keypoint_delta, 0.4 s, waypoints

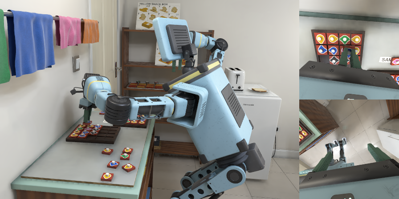R 194 259 1730, 0 100 0, 43 0 90, 110. L -306 455 1222, -17 98 5, 26 0 96, 10. Base. Camera 1392, 1 27 96, 100 -3 0

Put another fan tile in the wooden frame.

R500500500 L534506414498500488504499508 B500500500
